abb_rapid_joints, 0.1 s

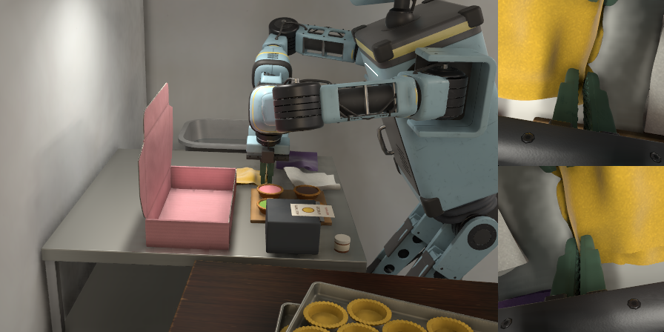R joints 121 25 -116 113 86 -55 -1, 414 -51 16, 2 19 -98, 100 -2 2, 2. L joints 113 25 -106 111 84 -64 -5, 415 31 17, 0 -19 -98, -100 2 -1, 7. Torso joints 433. Base. Camera 460 1450 580, 0 -94 -35, -100 -1 3
T_ROB_R: MoveAbsJ [121.2,25.2,-116.4,113.5,86.5,-54.9,-1.4], vmax, fine, tool0;
T_ROB_R: g_MoveTo 2.2;
T_ROB_L: MoveAbsJ [112.7,24.7,-106.2,110.6,83.7,-63.8,-4.5], vmax, fine, tool0;
T_ROB_L: g_MoveTo 7.2;
Set_torso [433.4];
Set_base [0.0,0.0,0.0];

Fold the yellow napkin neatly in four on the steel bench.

T_ROB_R: MoveAbsJ [121.1,25.2,-116.5,113.1,86.8,-55.0,-1.8], vmax, fine, tool0;
T_ROB_R: g_MoveTo 0.0;
T_ROB_L: MoveAbsJ [112.5,24.5,-106.3,110.4,83.9,-64.0,-4.7], vmax, fine, tool0;
T_ROB_L: g_MoveTo 7.4;
Set_base [0.0,0.1,0.0];
